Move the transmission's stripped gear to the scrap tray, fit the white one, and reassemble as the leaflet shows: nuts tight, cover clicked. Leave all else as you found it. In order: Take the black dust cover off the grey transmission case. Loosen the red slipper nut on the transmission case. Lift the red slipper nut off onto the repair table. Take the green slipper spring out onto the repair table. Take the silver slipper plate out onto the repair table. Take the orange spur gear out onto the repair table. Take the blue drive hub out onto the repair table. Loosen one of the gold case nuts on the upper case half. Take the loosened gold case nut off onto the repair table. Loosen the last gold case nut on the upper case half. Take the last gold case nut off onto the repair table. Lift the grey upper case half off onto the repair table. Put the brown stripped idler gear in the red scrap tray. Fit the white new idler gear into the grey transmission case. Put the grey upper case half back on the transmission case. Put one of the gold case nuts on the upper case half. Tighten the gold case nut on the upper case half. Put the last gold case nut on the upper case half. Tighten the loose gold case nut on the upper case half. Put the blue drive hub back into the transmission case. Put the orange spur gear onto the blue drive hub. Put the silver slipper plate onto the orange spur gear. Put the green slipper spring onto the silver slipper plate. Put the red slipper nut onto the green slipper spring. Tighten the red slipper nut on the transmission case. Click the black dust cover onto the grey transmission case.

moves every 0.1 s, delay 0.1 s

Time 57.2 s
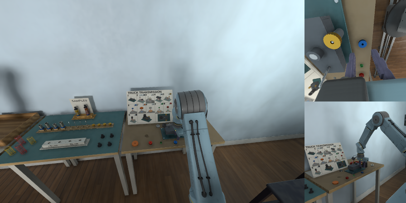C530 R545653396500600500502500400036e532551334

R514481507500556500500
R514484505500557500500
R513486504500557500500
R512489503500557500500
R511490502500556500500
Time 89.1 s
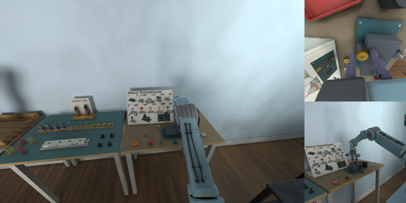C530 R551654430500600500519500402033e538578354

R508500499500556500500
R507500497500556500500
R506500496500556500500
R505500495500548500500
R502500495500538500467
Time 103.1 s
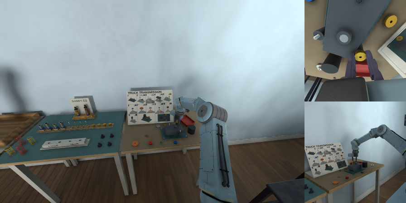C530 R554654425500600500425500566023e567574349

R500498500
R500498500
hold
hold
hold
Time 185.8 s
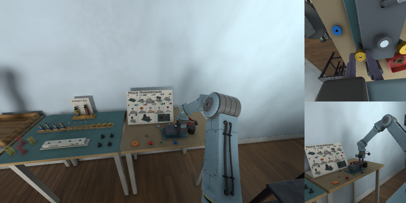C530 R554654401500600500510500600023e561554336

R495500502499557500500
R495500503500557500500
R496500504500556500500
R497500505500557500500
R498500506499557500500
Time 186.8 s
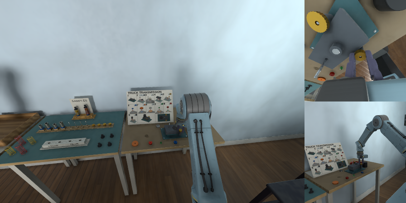C530 R552654406500600500580500439023e539556340

R505500504500557500500
R505500503500557500500
R506500502500556500500
R506500500500556500500
R506500499500556500500
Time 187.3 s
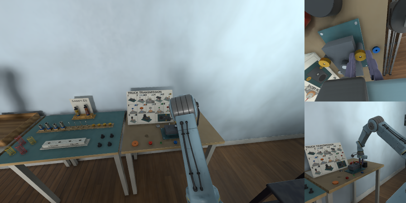C530 R555654407500600500486500401023e529560342

R506500498500557500500
R505500497500557500500
R504500496500556500500
R503500495499557500500
R502500495499556500500
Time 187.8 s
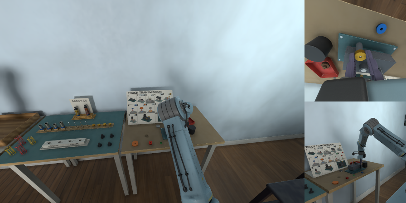C530 R557654405500600500406500465023e518566343

R501500494500556500500
R500500495500553499500e475518503
R499500495500548499500
R498500496500540500500
R498500497500532500500
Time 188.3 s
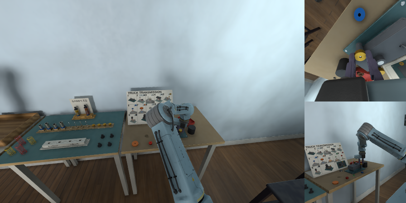C530 R557654402500600500415500553023e507574344

R499500498500525500500
R499500498500518500500
R499500499500511500500
hold
hold
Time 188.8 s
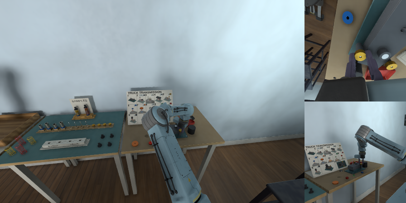C530 R556654402500600500433500574023e504577345

R500500500500502500510
R500500500500502500508
hold
hold
R500498500500500500506
R501493498
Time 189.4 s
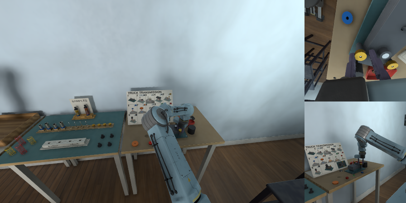C530 R556654402500600500434500575031e503577345

R503486496500498500500
R502478497500492500500
R501473498500483500500
R499476498500467500500
R498484498500453500500
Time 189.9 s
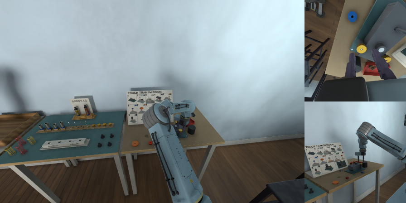C530 R557644400500600500421500561037e507567340

R496493499500447500500
R494498499500445500500
R492502499500444500500
R491504498500445500500
R490507498500445500500
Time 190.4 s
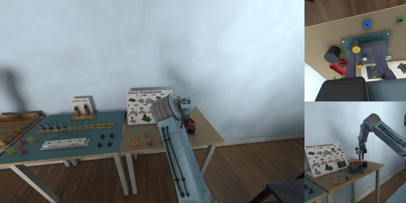C530 R554642400500600500406500465037e516556335

R488509497500445500500
R487512496500445500500
R486514494500445500500
R486517493500446500500
R485520491500446500500
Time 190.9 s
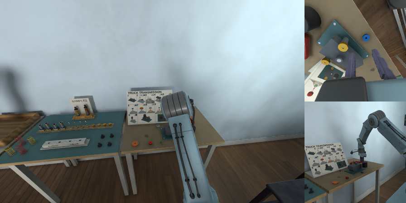C530 R547648397500600501482501402037e524552333

R486525490500449500500
R489529491500456499500
R493527494500471500500
R496521496500486500500
R499512498
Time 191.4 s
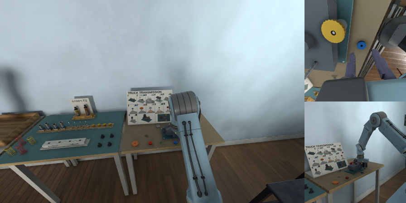C530 R542662393499600501555501416037e529554336

R500505499
R500502500
R500501500499500500500
hold
R500500500500500500500
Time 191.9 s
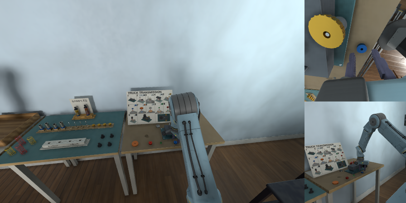C530 R541664393500600500556500417037e529555337

hold
R500500500
R500501500
R501507500
R501513500
R501513500
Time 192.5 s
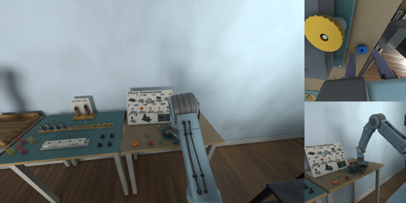C530 R542667393500600500556500417037e529556338

R501509499500500500463
R501505498
R501502498
hold
hold
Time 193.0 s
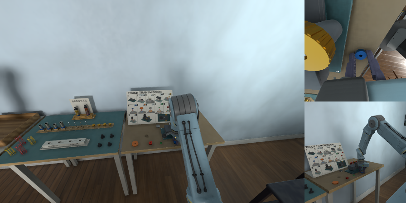C530 R542670392500600500556500417025e530557340

R500500500
hold
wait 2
R500494500
R500487501500498500500
R497477504500489500500
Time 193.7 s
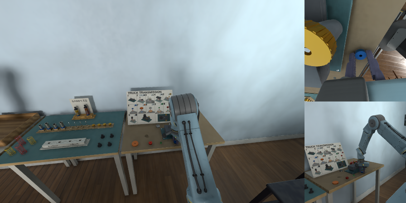C530 R542667392500600500557500418025e530556338

R494470508500479500500
R491464513500466500500
R488461517500455500500
R488463518500449500500
R489468518500448500500
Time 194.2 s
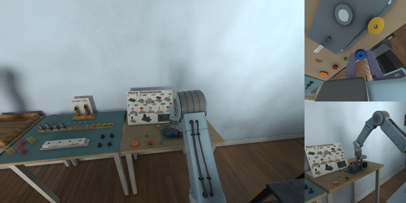C530 R537648399500600500596500472025e535550333

R490472519500448500500
R491476518500449500500
R492483517500451500500
R493491516500456501500
R495501512500468501500
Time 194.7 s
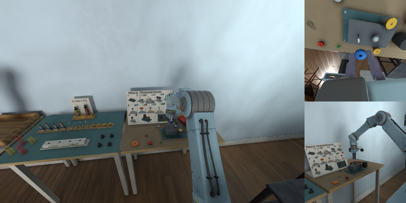C530 R532637409500600499580501560025e541552336

R498508507500481500500
R499510503500491500500
R500507501
R500505499
R500504500
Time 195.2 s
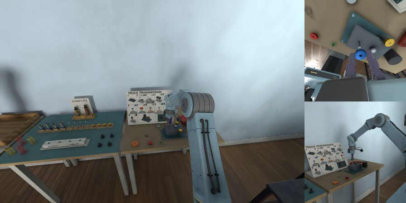C530 R532641411499600499568501573025e542554338

R500502500
R500501500
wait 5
R500501500
R500502500
R499504500
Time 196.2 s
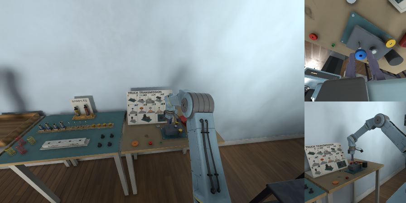C530 R532642411500600499568501573025e542555338

R500505500
R500507500
R500509500
R500508500
R500506500
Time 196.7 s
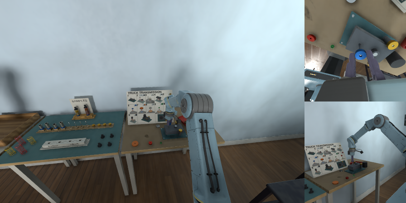C530 R532646410500600499568501573025e542556340

R500504500
R500503500
hold
R500501500
hold
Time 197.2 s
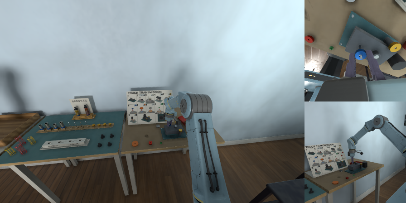C530 R532647411500600499568501573025e542557340

hold
R500503500
R500508500
R500513500
R500515500
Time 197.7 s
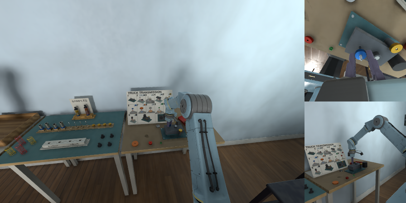C530 R532650411500600499568501573025e542558341

R500512500
R500508500
R500505500
R500503500
hold
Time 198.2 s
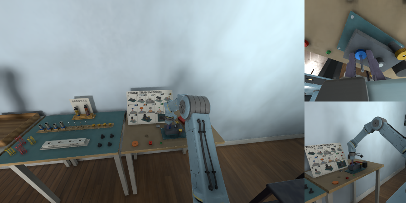C530 R532655411500600499568501573025e542560343

hold
R500500500500500500510
R500500500500500500507
hold
hold
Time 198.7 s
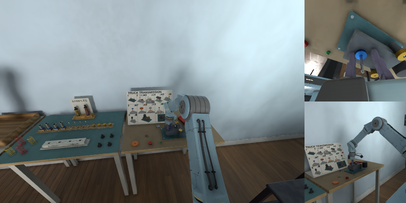C530 R532655411500600499568501573032e542560343

R499496499500500500504
R498489498
R497479498
R498467499
R492462496500500500521
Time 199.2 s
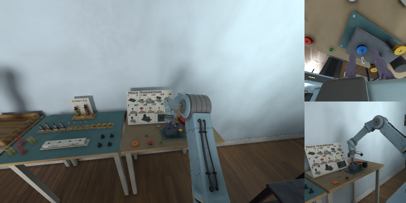C530 R531646410500600500568501573036e542556339

R480467491
R464479485
R450491479
R442503475
R440511475
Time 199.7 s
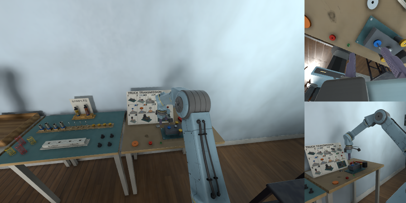C530 R507637399500600500568500573057e532549332

R442517476
R442521476
R443525476
R446528477
R450532478
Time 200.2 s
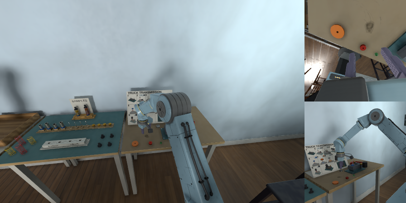C530 R479649388500600499568501573057e515552330

R456533481
R467531486
R482525492
R493517497
R497509499
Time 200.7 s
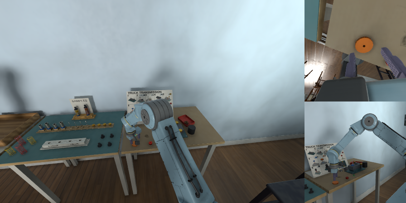C530 R464663381500600499568501573057e503560332

R499503500
R500501500
hold
hold
hold
R500507500
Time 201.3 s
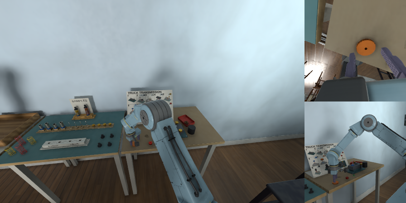C530 R464664381500600500568501573057e503561333

R500513500
R501514501
R501509502501500500460
R502504502501500500460
R501501501500500500460
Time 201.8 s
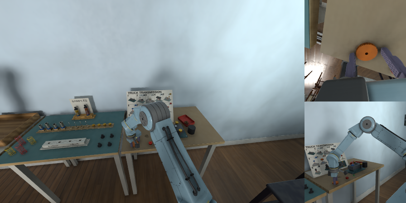C530 R464670382500600500568500573049e502563335

R501500501500500500460
R500500501500500500490
R500500500500500500490
R500500500500500500490
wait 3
R501494500
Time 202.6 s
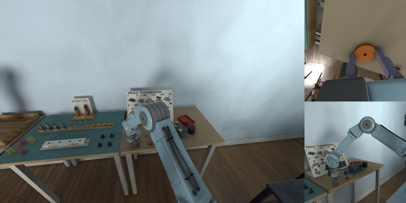C530 R465670382500600500568500573044e502564335

R503487501
R512478505
R523472509
R536468515
R545469518
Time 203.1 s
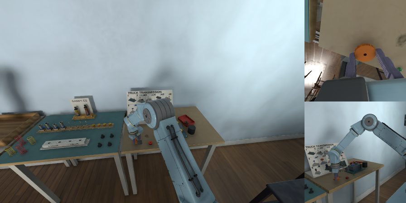C530 R472659385500600500568500573044e510556332

R550472520
R552475521
R553477522
R553480522
R554481522
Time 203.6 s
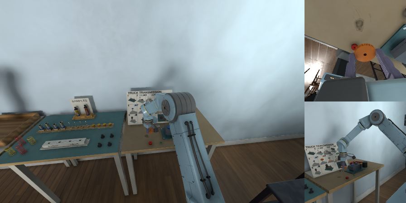C530 R499645396500600500568500573044e528550333

R554484521
R552487521
R546492519
R535498514
R523503509
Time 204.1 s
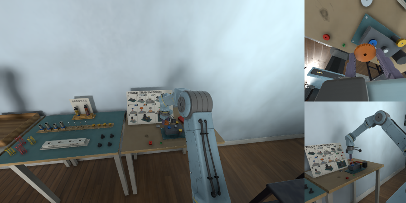C530 R526638407500600500568500573044e540551335

R511506505
R503507502
R500505500
hold
R500502500
